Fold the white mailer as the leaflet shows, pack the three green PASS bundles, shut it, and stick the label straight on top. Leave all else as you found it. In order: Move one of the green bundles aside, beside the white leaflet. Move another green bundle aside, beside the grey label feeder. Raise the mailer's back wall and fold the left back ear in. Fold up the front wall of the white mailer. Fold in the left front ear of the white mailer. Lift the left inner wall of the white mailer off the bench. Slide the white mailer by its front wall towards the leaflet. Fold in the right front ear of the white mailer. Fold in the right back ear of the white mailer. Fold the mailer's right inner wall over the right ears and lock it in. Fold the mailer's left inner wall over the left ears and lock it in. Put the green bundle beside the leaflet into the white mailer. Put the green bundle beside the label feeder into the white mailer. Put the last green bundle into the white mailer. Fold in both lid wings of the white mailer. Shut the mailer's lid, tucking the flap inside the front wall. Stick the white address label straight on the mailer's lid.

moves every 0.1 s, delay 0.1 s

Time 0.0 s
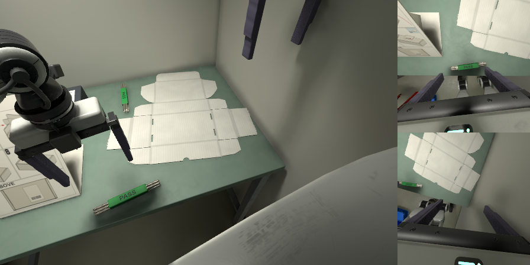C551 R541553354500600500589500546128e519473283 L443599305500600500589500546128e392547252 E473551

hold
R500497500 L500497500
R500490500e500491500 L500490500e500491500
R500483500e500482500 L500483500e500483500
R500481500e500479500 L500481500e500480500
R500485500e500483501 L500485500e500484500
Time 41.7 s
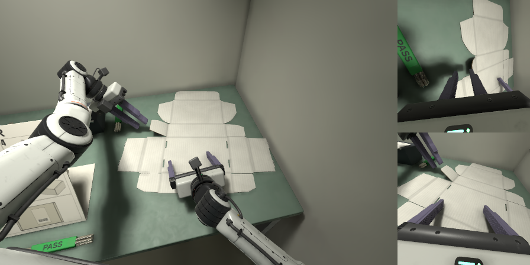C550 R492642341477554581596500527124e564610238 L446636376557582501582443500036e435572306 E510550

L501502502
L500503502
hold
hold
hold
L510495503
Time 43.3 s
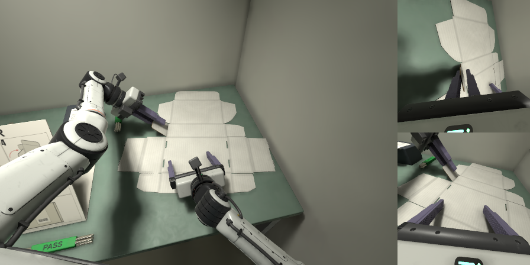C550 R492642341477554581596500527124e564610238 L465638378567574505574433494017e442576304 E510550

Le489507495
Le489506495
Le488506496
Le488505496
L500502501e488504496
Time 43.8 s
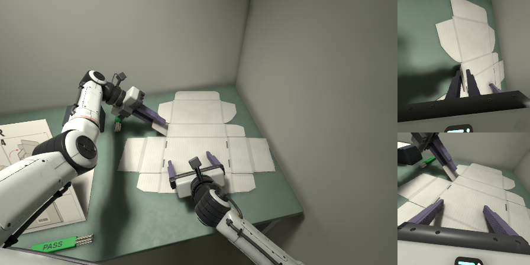C550 R492642341477554581596500527124e564610238 L465638378567574505574433494017e435579302 E510550

Le488503496
Le487501497
Le487500497
L500501501500500499500e487500498
L501501501501500499496e488501497
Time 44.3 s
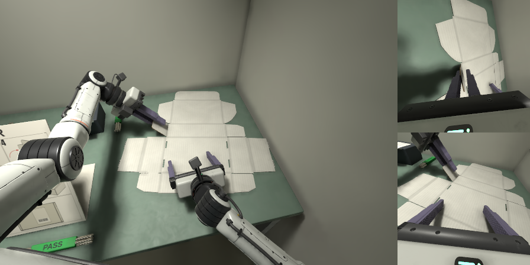C550 R492642341477554581596500527124e564610238 L465638378567574505574433494017e430580301 E510550

L502501501505500499500e491512489
L505500501510501499500
L506498500515503500500
L505495499519505500500
L505493497518510500497
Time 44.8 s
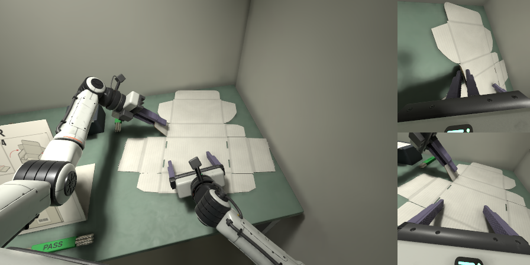C550 R492642341477554581596500527124e565610238 L466638378567572517574436480014e426588293 E510550

L504492495514516500500
L503491493511520500500
L501492492509522500500
L501493492509523500500
L501494493509523500500
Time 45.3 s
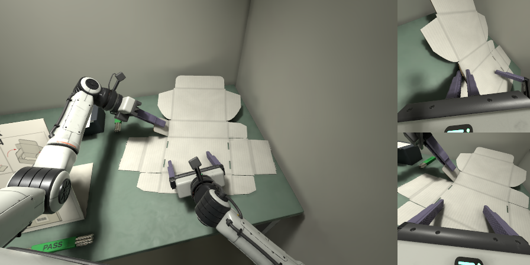C550 R492642341477554581596500527124e565610237 L466634374570570511561447441015e422588292 E510550

L502495493509523500500
L502495493510523500500
L502496493511522501500
L501496493512521501500
L501496493512521501500
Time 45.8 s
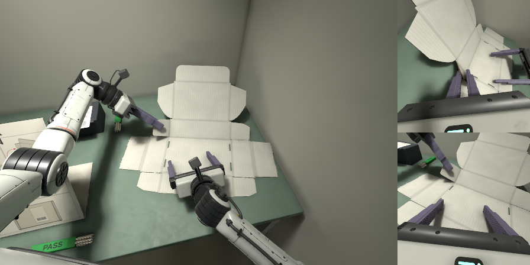C550 R492642341477554581596500527124e565610237 L465634371569572499539462416015e422583296 E510550

L502496493513521501500
L502497493514521502500
L502497493514521502500
L502497494515520501500
L502497494516519500500e490503495
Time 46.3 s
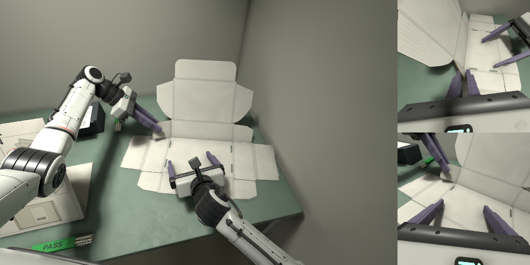C550 R492642341477554581596500527124e564610237 L464633368564577496508487401017e421583296 E510550

L501497494516518500500e489505491
L501497494518516500506
L502498492519513502504
R505522495494501499500 L502498491521510503500
L503499491522509503500
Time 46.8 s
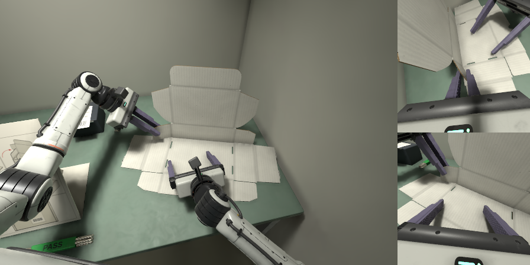C550 R492642341477554581596500528124e565610237 L464634365560579507485521403016e415589288 E510550

L504499492522509503500
R505521495 L505499492521508504500
L505500492521506505500
L505502492522505507500
L505504492521505507500
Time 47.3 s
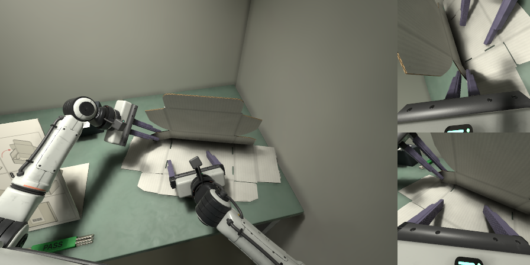C550 R492642341476554581596501527124e565610237 L463635361555576535473555421016e407598269 E510550

L505505492520505507500
L505506492520505506500
L505508492519505506504e500508467
L502505496519503504510e502507469
L501504498512502502500
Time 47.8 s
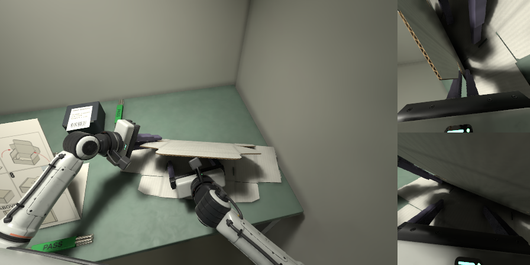C550 R492642341477554581596500527124e565610238 L464637357550564559463577448012e403603250 E510550

hold
hold
hold
L500501505490499499500
L501500509479498496500
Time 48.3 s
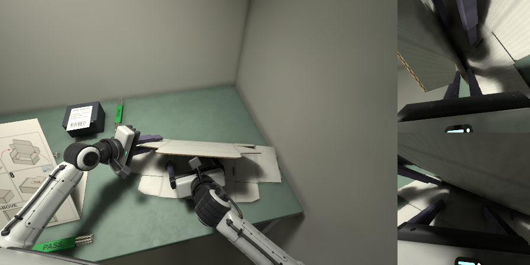C550 R492642341477554581596500527124e564610238 L464637357550561561462579452022e403604245 E510550

L501498511475497494500
L500497509474497493500
L499497508474497492500
L499496508475496491500
L500497508476495493500
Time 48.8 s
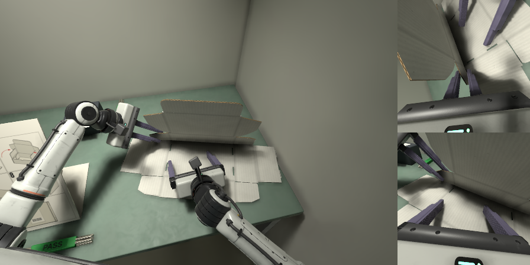C550 R492642341477554581596500527124e564610238 L464635361557576531474552419022e406599267 E510550

L500498509476493496500
L500498510475492498500
L500498511475492499500
L500498510476490500500
L500500509477488502500
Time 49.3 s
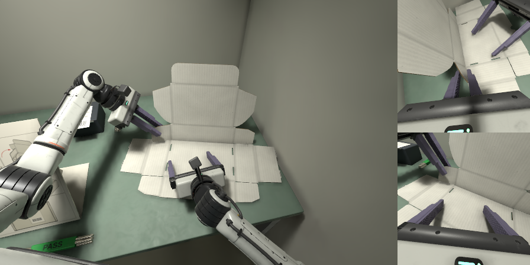C550 R492642341477554581596500527124e564610238 L465633366560580501490509401022e415588289 E510550

L500501508479486505500
L500501507481485506500
L500502505488490505500
hold
hold
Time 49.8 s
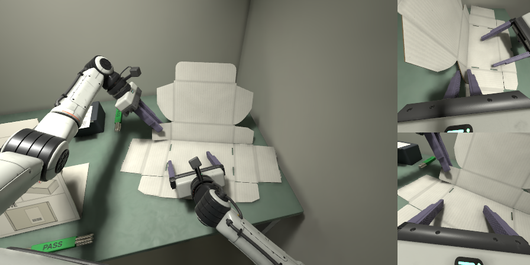C550 R492642341477554581596500527124e564610238 L465633368555582488512478403022e424576302 E510550

hold
hold
L510501495500504500500
L517502490500507500504
L510504493503500503500
L498504496507492506507
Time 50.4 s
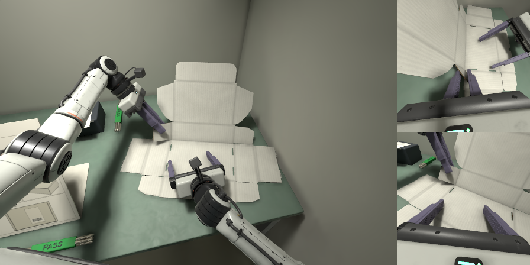C550 R492642341477554581596500527124e564610238 L468633366554583486507478403023e425577302 E510550

L492504496508488507500
L490504496507489506517
L494502490505493504500e489518476
L499500484504496502518
L502500480503498501500
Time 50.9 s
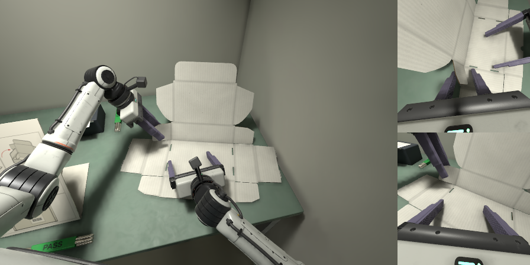C550 R492642341477554581596500527124e564610238 L466634362545589506525493403047e417590288 E510550

L504499479502500501516
L507499479501501501500
L509500480501501501509
L511500482
L514499485500500500500
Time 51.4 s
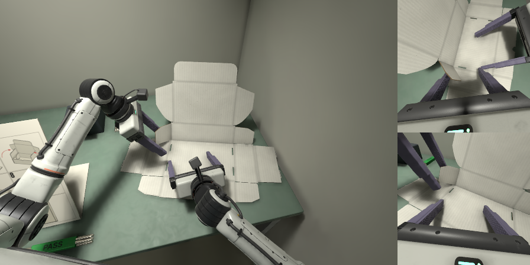C550 R492642341477554581596500527124e564610238 L468633351542590511527499404091e413596278 E510550

L518498490500500500500
L521499494
L523500499
L522502503
L521504506
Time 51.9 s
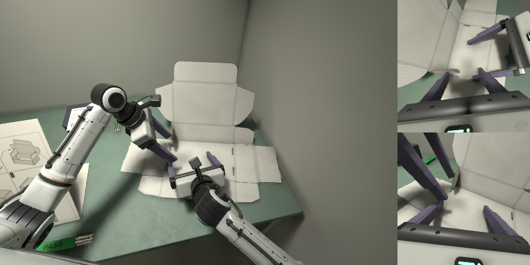C550 R492642341477554581596500527124e564610238 L478632345542590512527500404090e416599276 E510550

L519506508
L517508509
L513509511
L511509512
L507508510
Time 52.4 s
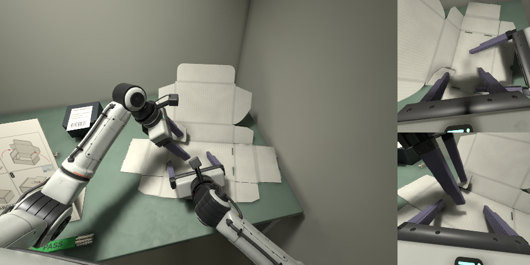C550 R492642341477554581596500527124e564610238 L488635349542590512527500404090e424598280 E510550

L495498501
L482489491
L473489488e482503488
L470493490
L469499496
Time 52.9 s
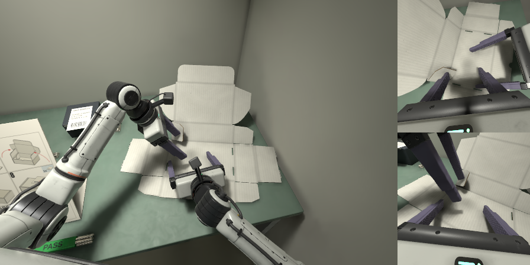C550 R492642341477554581596500527124e564610238 L481632347542590512527500404090e418599277 E510550

L470503502
L482503503
L494502502
hold
hold
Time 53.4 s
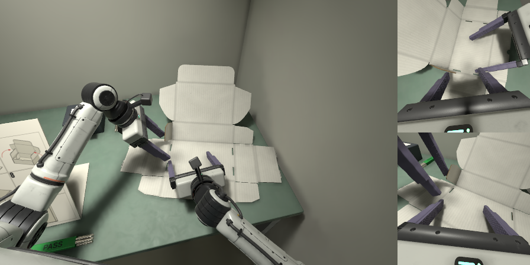C550 R492642341477554581596500527124e564610238 L471632347542590512527500404090e413598276 E510550

R506515492494503498500 L493495504500508501475
R509509489494504499500 L487489506500516502460
R509503489495504499500 L486488504500517502460
R508498490496504499500 L489490499500515503460
R507493493496504499500 L493493492500512504460e492489508
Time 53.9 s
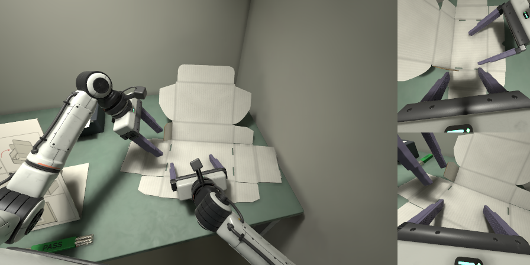C550 R495642336482558579597500522124e564611234 L466628348542591503506500400067e410592282 E510550

R508490499494503499494 L497496486499509504461e488490503
R513496508486501497500 L501500479500506504500e486494497
R518502516479498495489 L505504472500504505460e484496492
R519503519476497494500 L509507466500502505500e488501489
R519503518475497494496 L511508464500501505490e493505488
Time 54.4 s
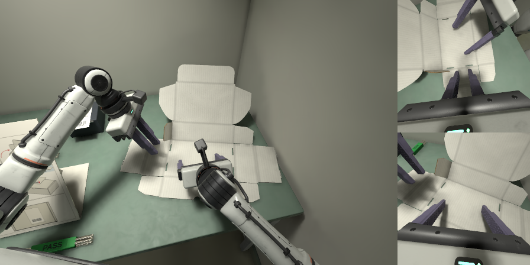C550 R503640340487577563598499521113e562605249 L466627337533594498493500400010e403589279 E510550

R519502517475497494500 L513509464499500505500e493501491
R519501517476497495497 L515509465499500505495e495500494
R516503514480498496500 L516511466499500504500
R511506509486499497500 L518512468499500503500
R506510505492499498500 L521512469498500503500
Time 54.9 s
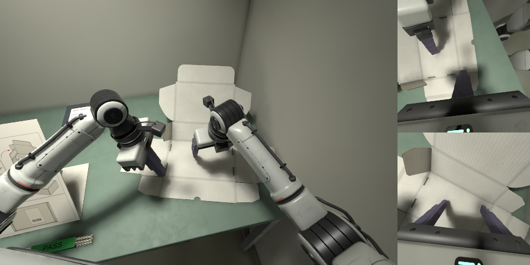C550 R512642349493597524597500526106e556590271 L474632317524597498493499400000e402592275 E510550

R503513502 L523512470
R501515501 L524513470498501502500
R501518500 L522512473
R501518500 L514508485499500501500
hold
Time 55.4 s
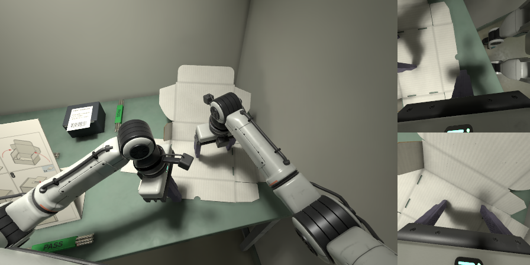C550 R513644351494598521596500527106e554589273 L485638303521598496492497400000e409597274 E510550

hold
hold
L500501502
hold
hold
R501518500
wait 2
L500507503
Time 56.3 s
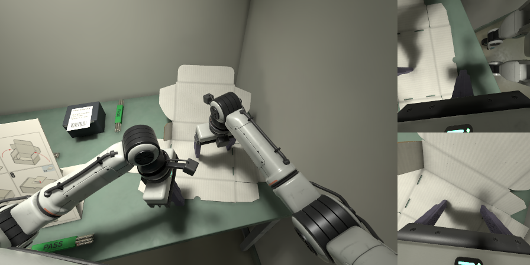C550 R513644351494598520596500527106e554589273 L487639302520598495492497400000e410598273 E510550

L500514504
L499517503
L500515504
L500509507
L501503509
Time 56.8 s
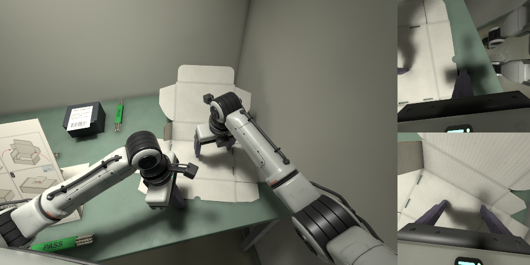C550 R513644351494598520596500527106e554589273 L486645303520598495492497400000e409598272 E510550

L501503512
L501503512
L501501511
L500499509
R501519499 L501495509
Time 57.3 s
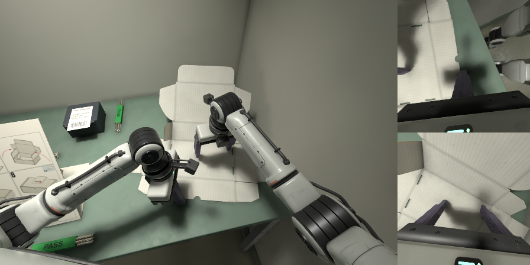C550 R513644351494598521596500527106e554589273 L487645305520598494492495400000e410598274 E510550

R501519498499500500500 L502491509
L502487509
L502484512
L503482514e501493513
L504480517e499488518
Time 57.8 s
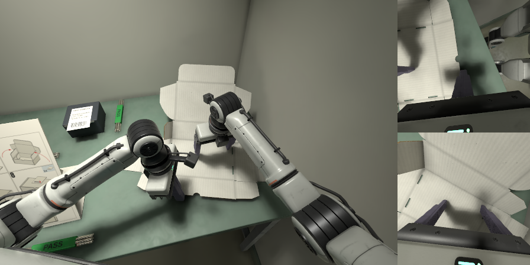C550 R513644351494598521596500526106e554589273 L486640307519598493492495400000e411597276 E510550

L504481520e500487518
L504484524e501486518
L504489526e500485518
L504494528e501488515
L504500527
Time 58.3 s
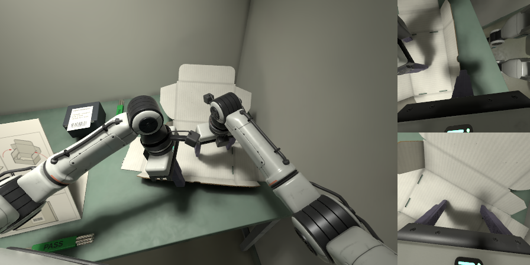C550 R513644352494597522596500526105e554589273 L487631314519598493492495400000e412590286 E510550

L503506525
L501505515
hold
hold
hold
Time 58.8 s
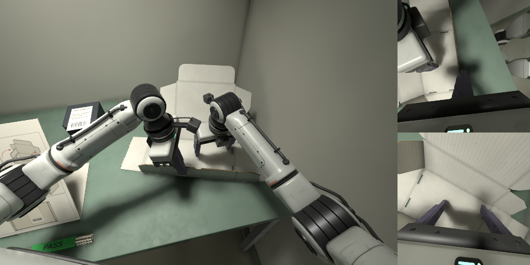C550 R513644351494597522596500526105e554589273 L488631322521598495492496400000e413588289 E510550

L499503513500500500500
L499505522500501500500
L499508524
L499510522
L499513520
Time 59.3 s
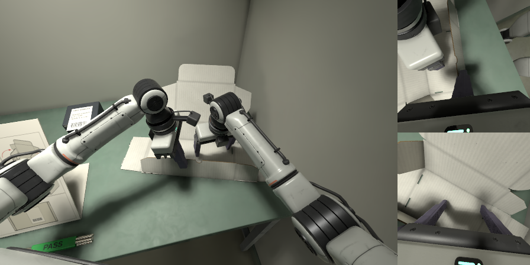C550 R513644351494597522596500526105e554589273 L488632329521598494490496401000e415586291 E510550

L499512515
L498501497
L496491478
L496493468
L494501467500500501500
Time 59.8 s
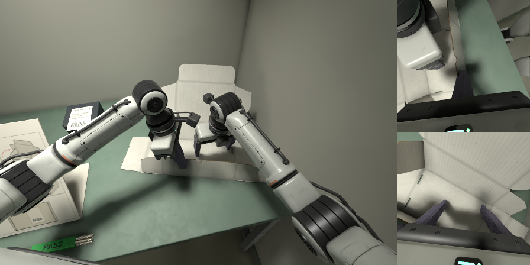C550 R513644351494598521596500526105e554589273 L488632326521598495491497400000e415587291 E510550

L487506475503500501500
L478508486507500502500
L470508496511500502500
L464508504513499503500
L461507507514499503500
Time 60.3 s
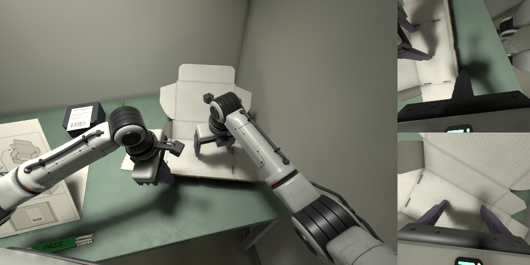C550 R513644351494598521596500526105e554589273 L474635318517598512491514401000e397587278 E510550

L462507508514499503500
L467505510513499503500
L474503513510500503500
L485500519506500502500
L495497525502500500500
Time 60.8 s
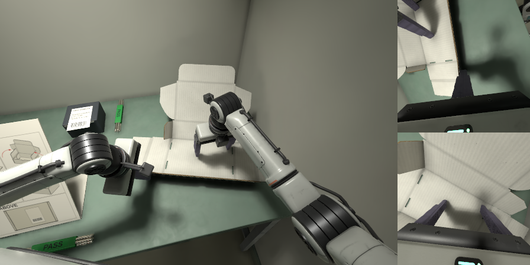C550 R513644351494598521596500526105e554589273 L458637324512594533491534406000e383579269 E510550

L504496528500501496500
L511495528499502493500
L518495523499503491500
L523496519500504490500
L527498513500504489500
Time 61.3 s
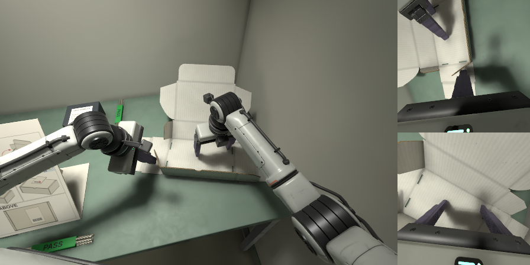C550 R513644351494598521596500526105e554589273 L465634336526592531491534406000e387580273 E510550

L529500506499504489500
L528502498499502493500
L525503494500501497500
L520504490
L515505489
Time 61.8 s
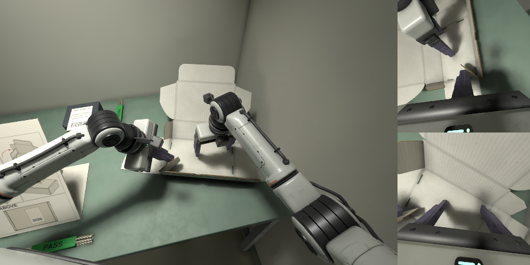C550 R513644351494598521596500526105e554589273 L479634334537588529491535407000e392585275 E510550

L512507488
L508506490
L497500504
L485494517
L475494520499499501500
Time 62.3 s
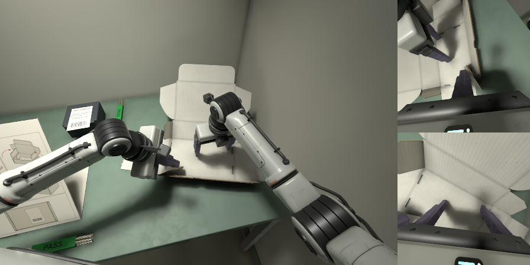C550 R513644351494598521596500526105e554589273 L481634333537588529491535407000e393586274 E510550

L471497515499499503500
L468500507500498506500
L467502502501497509500
L479503500501497507500
L493502501
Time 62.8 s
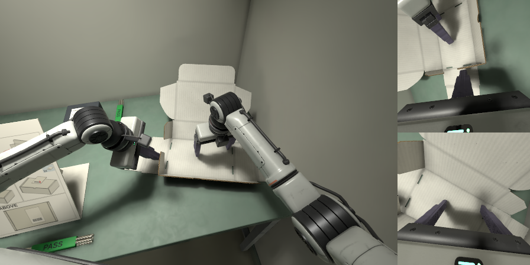C550 R513644351494598521596500526105e554589273 L464633337526591532491535407000e386579273 E510550

hold
hold
hold
hold
L493498520500499504519
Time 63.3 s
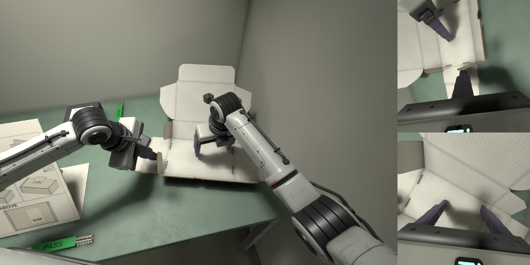C550 R513644351494598521596500526105e554589273 L464633337526591532492535407000e386579273 E510550

L485494538501497508539
L482492544501497509500
L481493542501497509540
L477497536502497508540
L472502529502497507531
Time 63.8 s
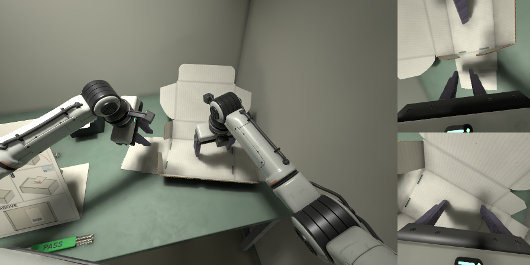C550 R513644351494598521596500526105e554589273 L455629356511593534491535407045e392578283 E510550

L465506520503498505500
L460510513503498504510
L457513509502498504500
L459515508502499503500
L476516505
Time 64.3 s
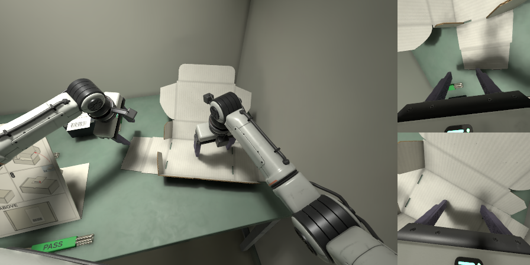C550 R513644351494598521596500526106e554589273 L435633364501592538491538408075e388574281 E510550

L493516502
L502516501
L503516501500499501500
L505511501
L508504500
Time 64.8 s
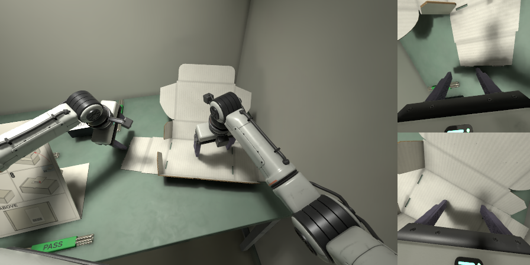C550 R513644351494598521596500526106e554589273 L431641365500592539491539408075e387575278 E510550

L510504500
L511504500
L509502501
L507500501500500498500
L507496501500498496500
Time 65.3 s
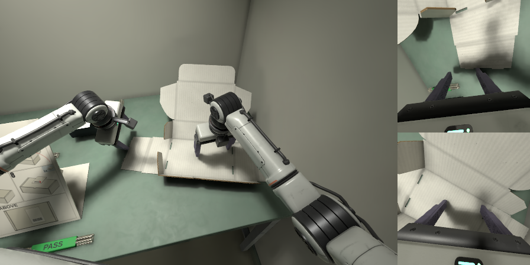C550 R513644351494598521596500526106e554589273 L433641364498592539491539408075e388576279 E510550

L507492500500496495500
L507489500500492493500
L507488499499489491500
L508489499499489490500
L508492499499490491500
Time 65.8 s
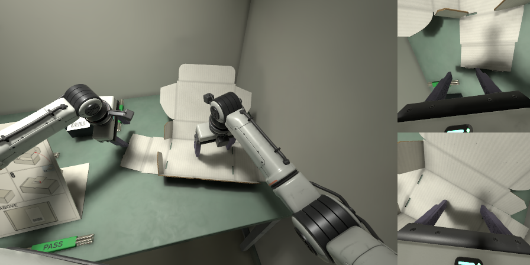C550 R513644351494598521596500526106e555589273 L433635364501592539508539408075e387575279 E510550

L509493499499490492500
L510493499499491492500
L515491499499495493500
L515489500500499495500
L519490500500501496500
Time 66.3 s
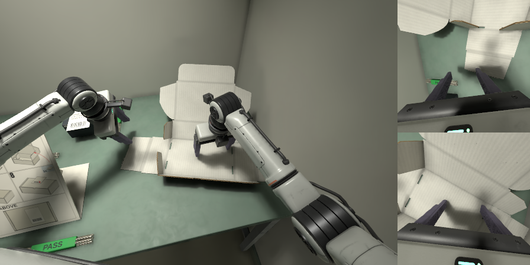C550 R513644351494598521596500526105e554589273 L437630363507592539522536409075e386575278 E510550

L520493500499501497500
L520498501500505499500
L519501502500508500500
L512502501500506500500
hold
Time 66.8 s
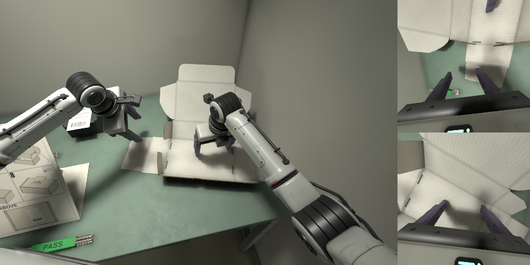C550 R513644351494598521596500526105e554589273 L448627362513592538515536408075e390576282 E510550

hold
L500501502
L498502502500501501500
L488503503501504505500
L477504504502507510500
L472504505503509512500
